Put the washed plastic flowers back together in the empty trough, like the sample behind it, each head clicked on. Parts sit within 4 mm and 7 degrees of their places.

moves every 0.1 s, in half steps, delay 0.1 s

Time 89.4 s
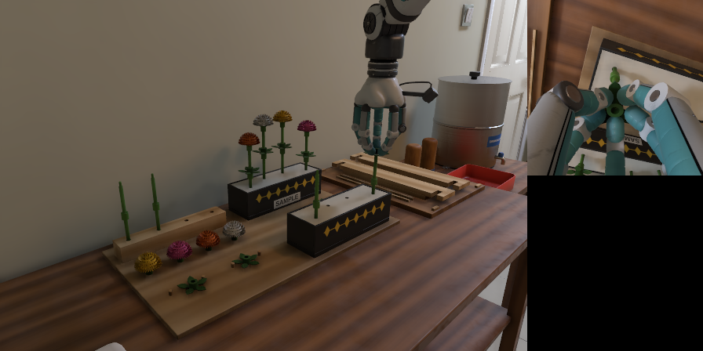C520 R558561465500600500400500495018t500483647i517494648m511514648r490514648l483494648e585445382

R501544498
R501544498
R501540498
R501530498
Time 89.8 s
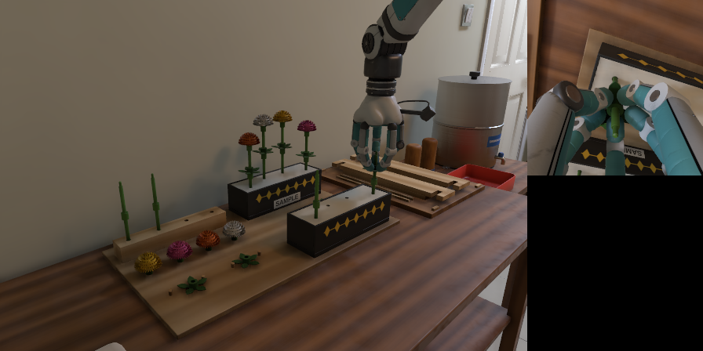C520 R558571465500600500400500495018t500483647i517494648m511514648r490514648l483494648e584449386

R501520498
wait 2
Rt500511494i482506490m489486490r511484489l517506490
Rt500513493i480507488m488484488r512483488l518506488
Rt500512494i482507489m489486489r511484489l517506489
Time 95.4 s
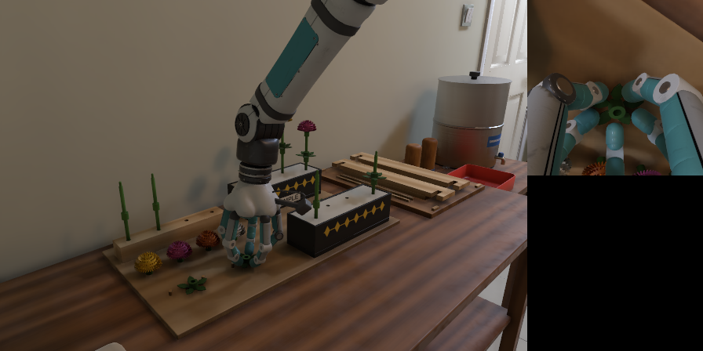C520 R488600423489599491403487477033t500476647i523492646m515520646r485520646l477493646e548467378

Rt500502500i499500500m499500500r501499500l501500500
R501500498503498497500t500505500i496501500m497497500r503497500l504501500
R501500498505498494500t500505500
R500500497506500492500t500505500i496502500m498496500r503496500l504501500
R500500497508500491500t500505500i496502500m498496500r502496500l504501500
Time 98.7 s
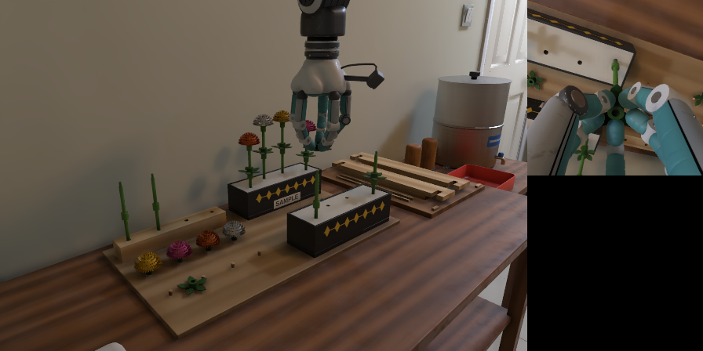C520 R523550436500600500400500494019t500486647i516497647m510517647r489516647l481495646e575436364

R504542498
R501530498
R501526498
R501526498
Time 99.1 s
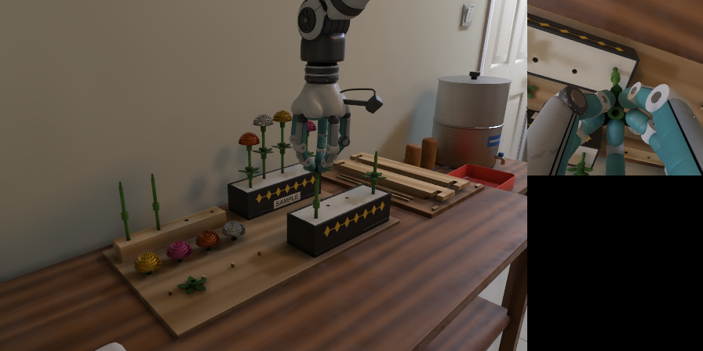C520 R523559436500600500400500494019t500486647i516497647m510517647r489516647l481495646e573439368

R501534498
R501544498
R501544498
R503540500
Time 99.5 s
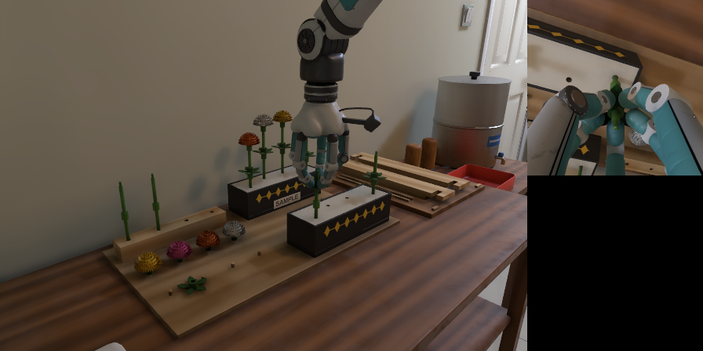C520 R523568436500600500400500494019t500486647i516497647m510517647r489516647l481495646e571442371

R503530500
R503520497
R501508498
hold
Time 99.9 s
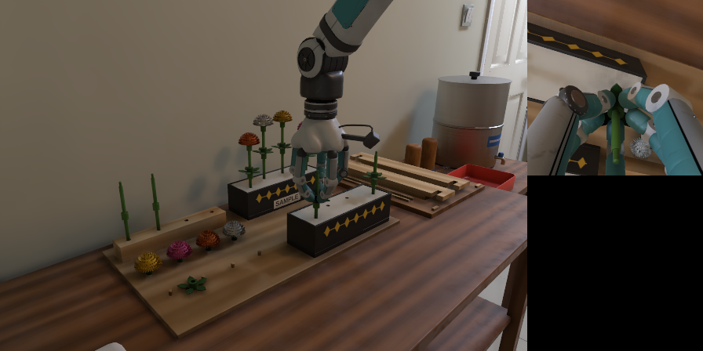C520 R523574436500600500400500494019t500486647i516497647m510517647r489516647l481495646e569445373

hold
hold
hold
Rt500511493i484503491m493487492r509487491l513503493
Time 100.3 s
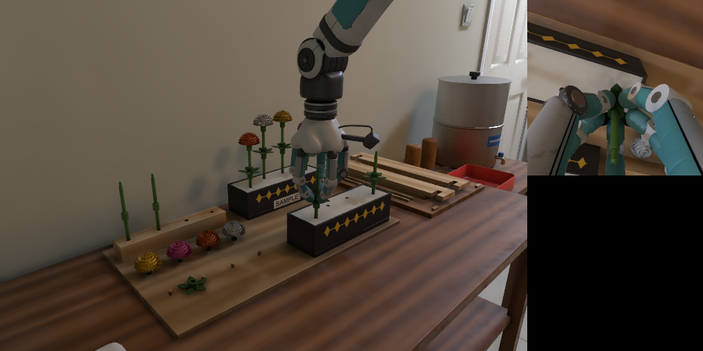C520 R523574436500600500400500494019t500486647i516497647m510517647r489516647l481496646e569445374

Rt500500497i495499496m498495496r503495496l504500497
R501498498t500491499i505496499m503502499r498502499l497497500
Rt500490500i507496500m504504500r497504500l495497501
Rt500490500i507497500m505505501r496505501
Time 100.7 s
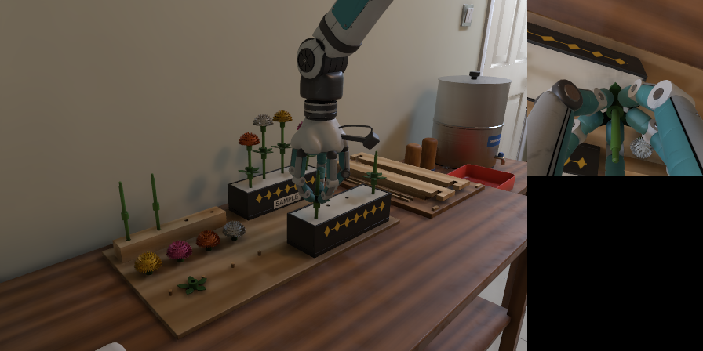C520 R523574436500600500400500494023t500481646i518494646m511516645r488516645l480494645e569445374

Rt500496501m503503501r498503501
Rt500499500i501500500l499500500
Rt500501500
Rm500499500
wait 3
R503496500
hold
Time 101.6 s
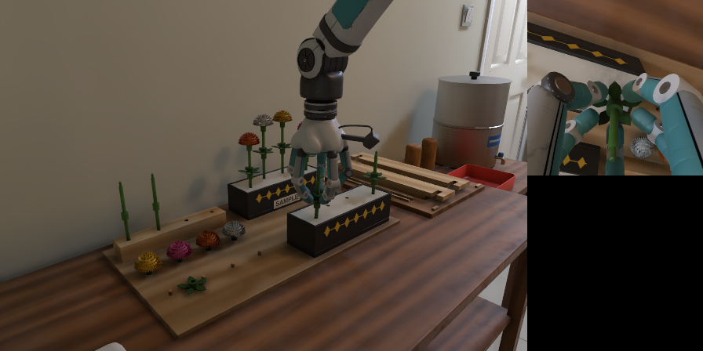C520 R523574436500600500400500494033t500476646i523493646m515519646r486520647l477493646e569445373

R501498498
hold
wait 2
R503466500
R501434498
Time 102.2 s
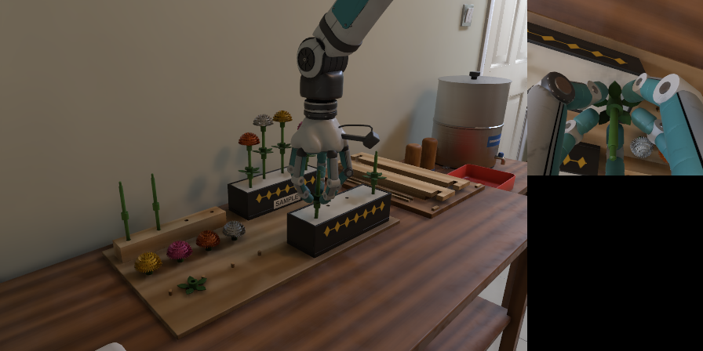C520 R523574436500600500400500494033t500476646i523493646m515519646r486520647l477493646e569445373

R494416498502498501500
R482416500503496503500
R449428504506494502500
R418448507507492504500
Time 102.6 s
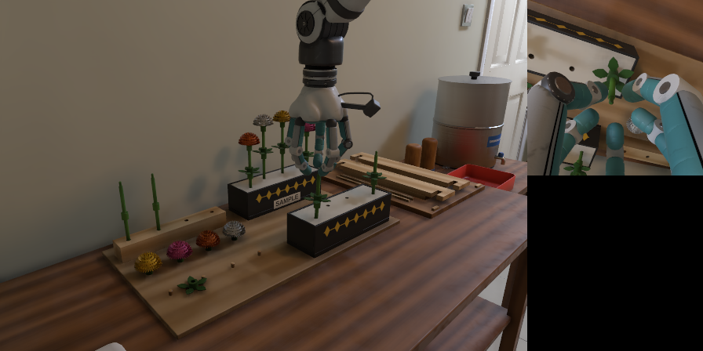C520 R521558436499600501400499493033t500476646i523493646m515519646r486520647l477493646e573439367

R401470508509490505500
R396486509510488506500
R393496509512486508500
R393502509513486509500
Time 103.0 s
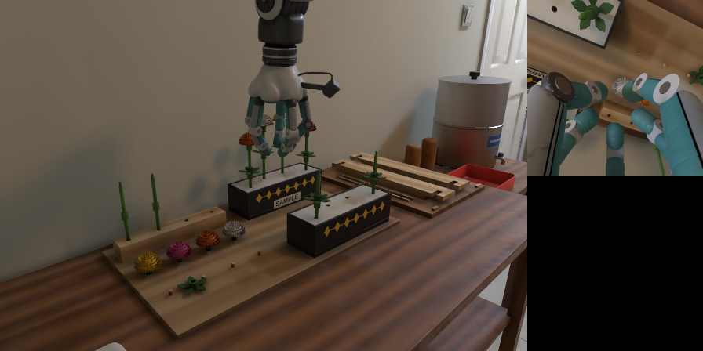C520 R500550438495600508401496485033t500476646i523493646m515519646r486520647l477493646e565442366

R394508510513486509500
R394512510512486508500
R393514509512488508500
R393516509512488508500
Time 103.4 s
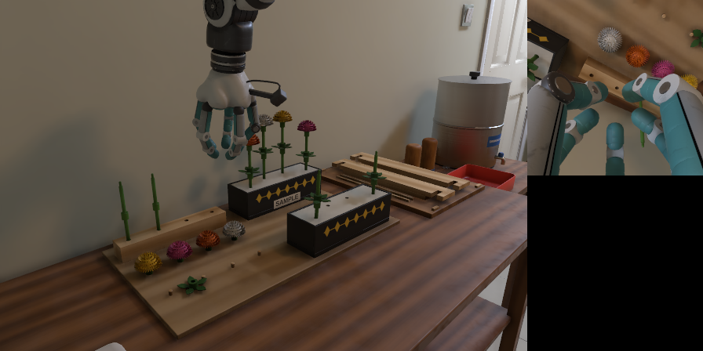C520 R475552440489598516404493474033t500476646i523493646m515519646r486520647l477493646e554452368

R396516509511488509500
R400518510509490508500
R417514508506492505500
R440512506505496504500
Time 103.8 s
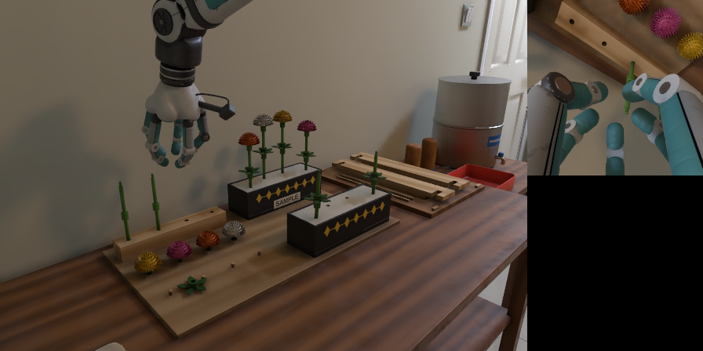C520 R451556441482596522407491465033t500476646i523493646m515519646r486520647l477493646e542467370

R469504503505498504500
hold
R504496501
hold
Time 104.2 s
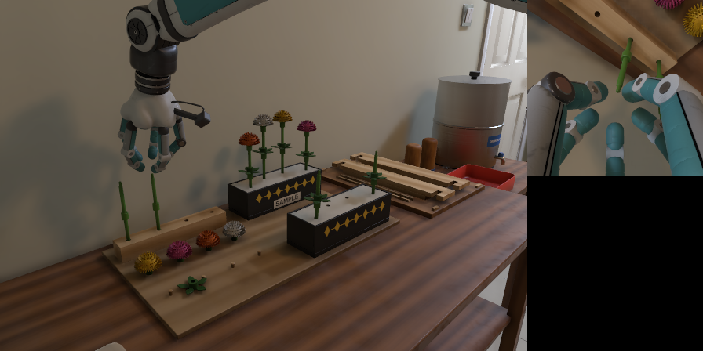C520 R442558442480595524408490463033t500476646i523493646m515519646r486520647l477493646e537475371

hold
hold
R504526501
R503554503
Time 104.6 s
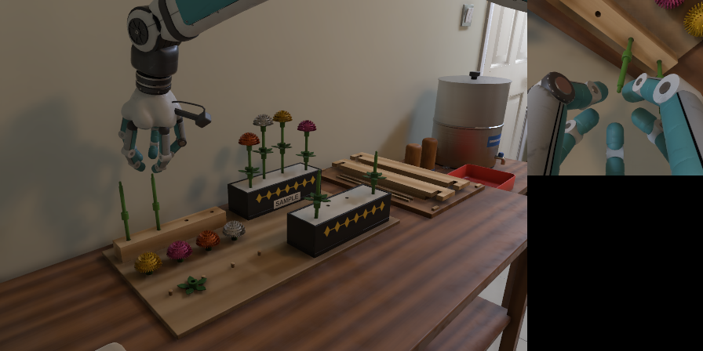C520 R442558442480595524408490463033t500476646i523493646m515519646r486520647l477493646e537475371

R503568503
R503566500
R504564498
R503556500
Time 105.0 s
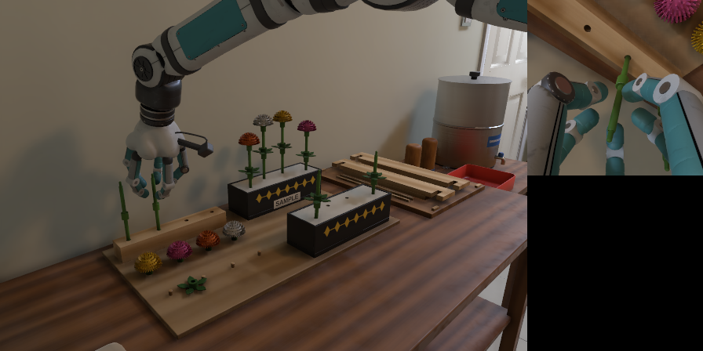C520 R442574442480595524408490463033t500476646i523493646m515519646r486520647l477493646e535481372

R503540500
R503524500
hold
R503500500
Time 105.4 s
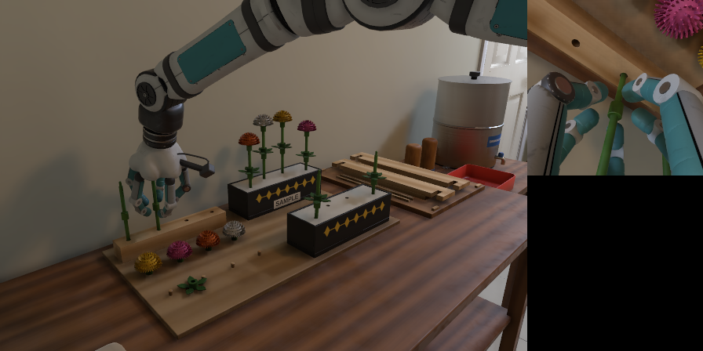C520 R442582442480595524408490463033t500476646i523493646m515519646r486520647l477493646e534486373

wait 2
Rt500503500i497501500m498498500r502497500l503501500
Rt500505500i496501500m497497500r503496500l504501500
Ri496501500m497497500r503496500l504501500
Rt500505500i496501500m497496500r503496500l504501500
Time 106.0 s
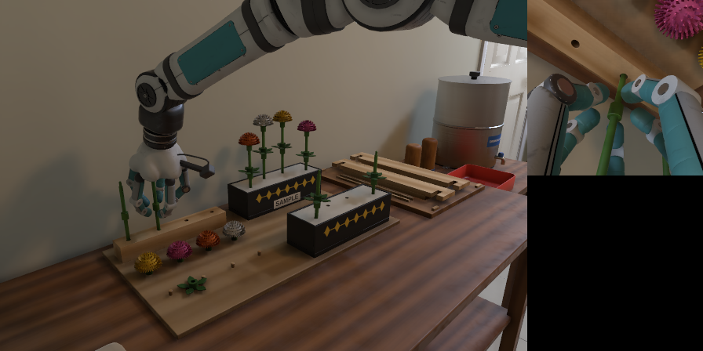C520 R442582442480595524408490463028t500478646i521493646m513518647r487518647l479493646e534486373

Rt500505500i496501500m497496500r503496500l504501500
Rt500505500i496502500m497496500r503495500l504501500
Rt500505500i495502500m497496500r503495500l505502500
Rt500505500i495502500m497496500r504495500l505502500
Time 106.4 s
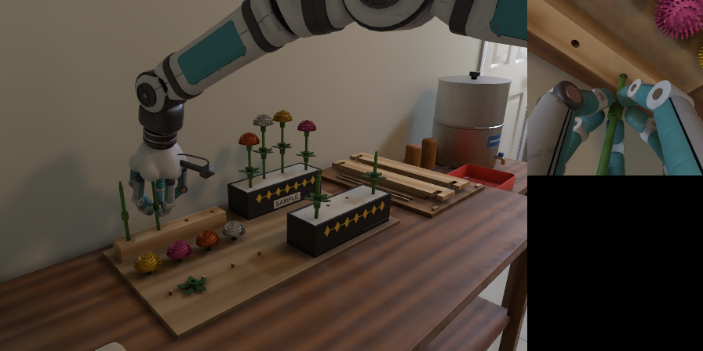C520 R442582442480595524408490463017t500484647i517494647m510514647r490513647l483494647e534486373

Rt500505500i495501500m497496500r504495499l505502500
Rt500500499i499500500m499499500r501499499l505502500
Rt500502499i497501499m498498499r503497498l502500499
Rt500508496i489504494m493491494r508490493l509503494
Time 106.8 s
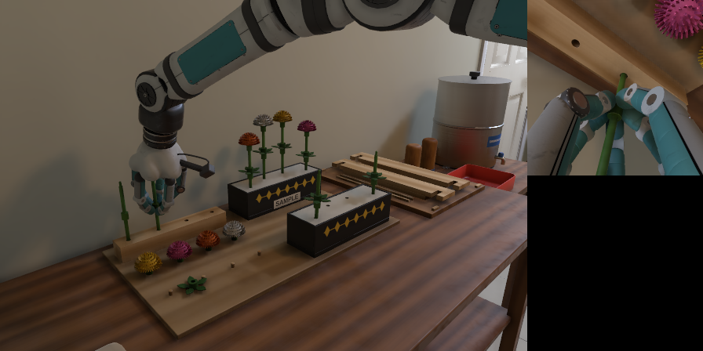C520 R442582442480595524408490463011t500487647i514496648m508512648r492511648l487496648e534486373

Rt500514492i481506488m489484488r513483487l517505488
Rt500517489i477508483m486480483r515479483l522507484
R503484500i477507484m486480484l521507485
R502458501t500516490i478507485
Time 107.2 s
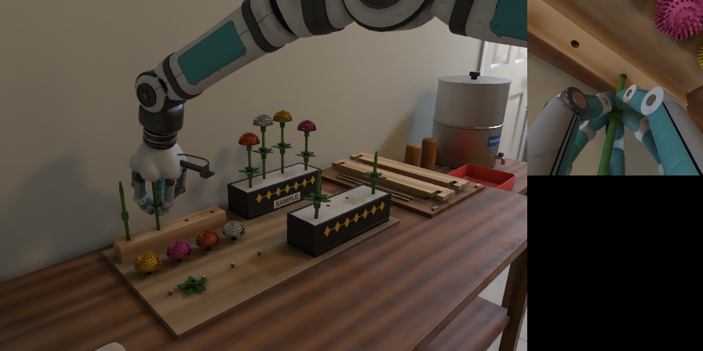C520 R442582442480595524408490463008t500489646i512496646m507510647r493510647l489496646e534487373

R504440501m487481485
R510436501
R530440505498502499500
R562448511
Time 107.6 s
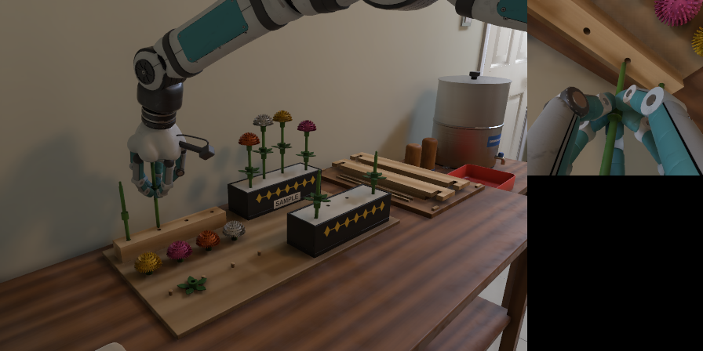C520 R443571442480595524408490463008t500489646i512496646m507511647r493509647l489497646e536480372

R589458513498504499500
R603466514498506499500
R606476517497506497500m488480484
R608482518497506497500
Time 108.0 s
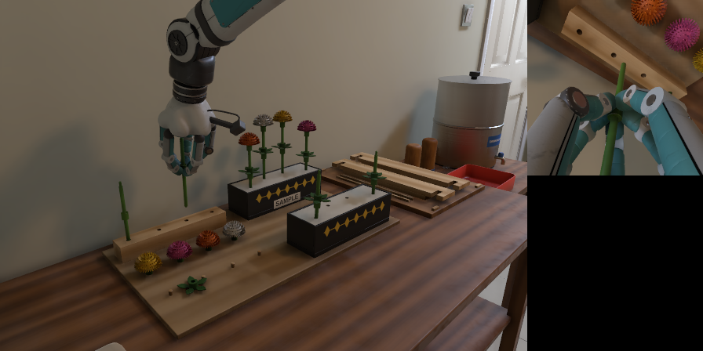C520 R460562445482595524407490466008t500489646i512496646m507511647r493509647l489497646e546463372

R609486517497508497500
R609488517497508497500
R609490517497508497500
R609490517497508497500
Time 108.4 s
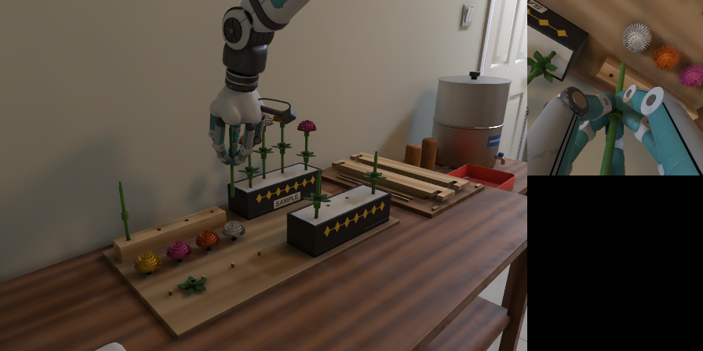C520 R484559450484596523405491471008t500489646i512496646m507510646r493509647l489497646e558451372

R609492517497506497500
R609494517497506497500
R609496517498508496500
R608498515498508496500
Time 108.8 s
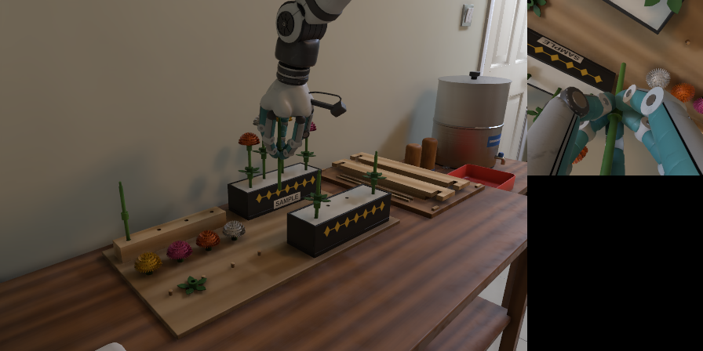C520 R508557454486597522403492476008t500489646i512496646m507510646r493509647l489497646e569443371

R608502515497506497500
R609506517497506497500
R595510515r516481484l520506486
R570516510500504497500
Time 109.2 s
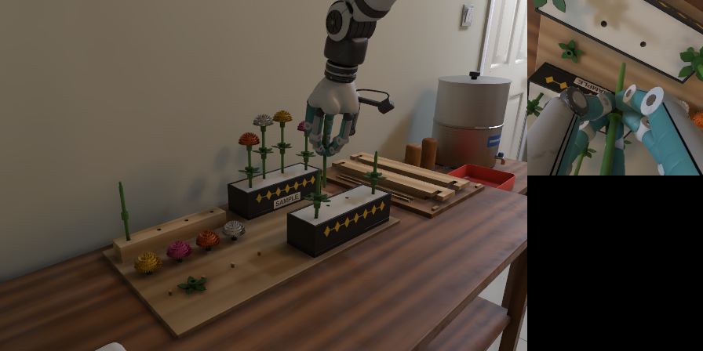C520 R532558458489597520402493482008t500489646i512496646m507510646r493509647l489497646e579439372

R543516505
R517508501
hold
hold
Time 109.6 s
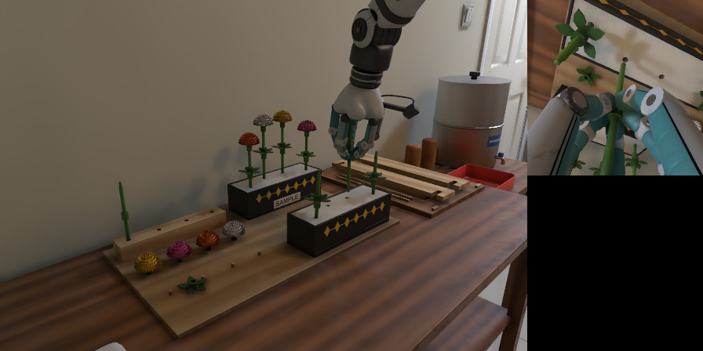C520 R543561460491598520402494483008t500489646i512496646m507510646r493509647l489497646e582439373

hold
Ri479508485m488479484r515481484
hold
R500498497
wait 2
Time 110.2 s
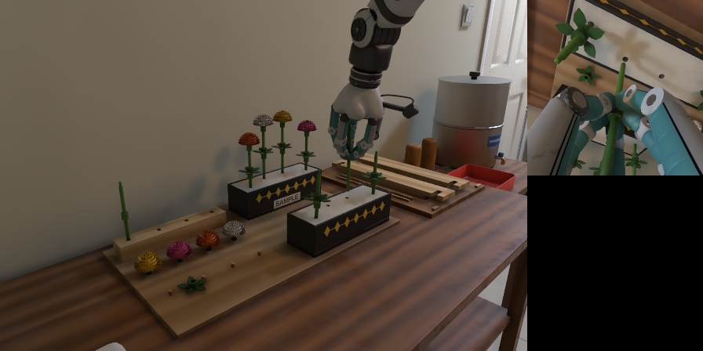C520 R542561460491597520402494483008t500489646i512496646m507510647r493509647l489497646e582439373

hold
R504504498500500506500
R505512497501500508500
R504516498
R501520498
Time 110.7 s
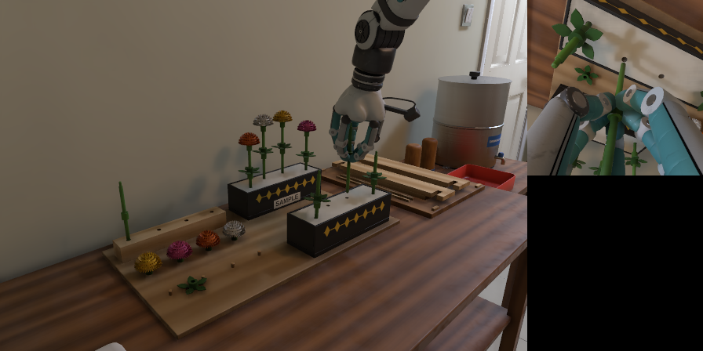C520 R543563460488597521402491483008t500489646i512496646m507510647r493509647l489497646e583439373

R501526498
R503532497
R501530498
R501522498
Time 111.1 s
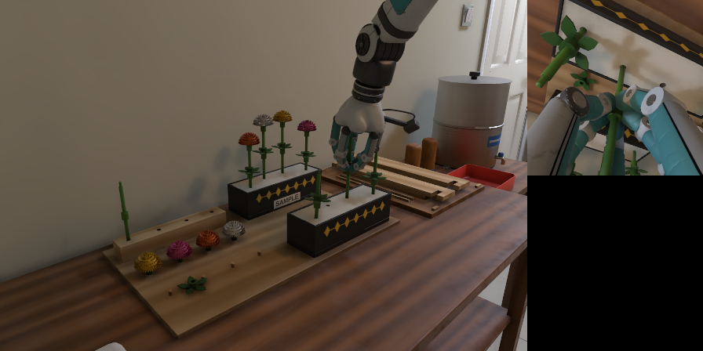C520 R543569460487597520402491483008t500489646i512496646m507510647r493509647l489497646e582441376

R501512498
hold
Rm489479484l519506487
hold
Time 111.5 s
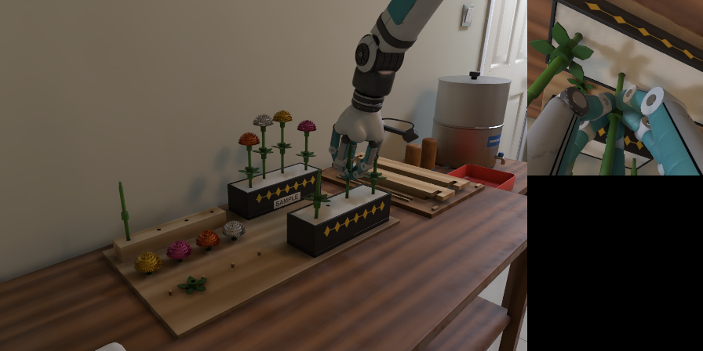C520 R543572460487597521402491483008t500489646i512496646m507510647r493509647l489497646e581443378

Rt500512493i483506489m491484489r512485489l515505491
Rt500504498i494502497m497494497r504495497l505502497
R501496498t500499500i501500500m500501500r500501500l499500500
hold
Rt500500499i500500499m500500499r500500499
Rt500500499i500500499m500500499r500500499l500500499
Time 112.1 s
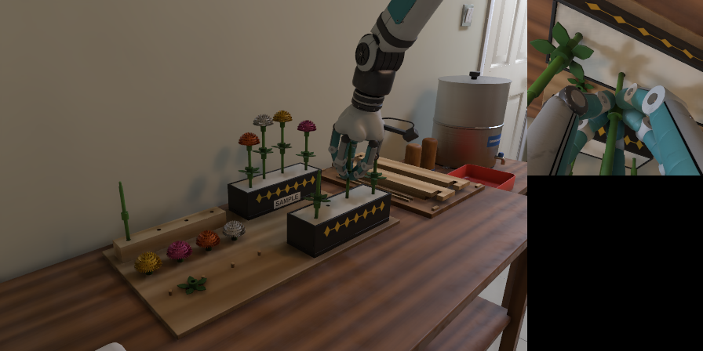C520 R543572460487597521402491483012t500487647i514496647m508512647r492511648l487496646e581443378

Rt500497499i502499499m502502499r498502499l497499499
Rt500493500i506498500m504505500r495506500l493498500
Rt500490501i509497500m506508500r493509500l490496501
Rm505506500r495507500l492497501
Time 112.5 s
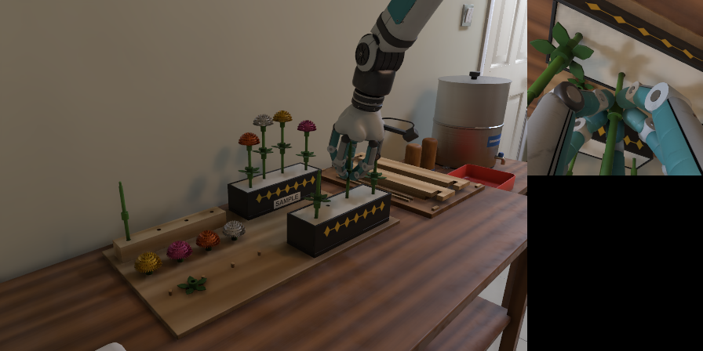C520 R543572460487597521402491483017t500484646i516495646m510514646r490513647l485495645e581443378

hold
R501492498t500499500i501500500m501500500r500501500l499500500
R501468498i499500500
R501442498m499499500r501499500
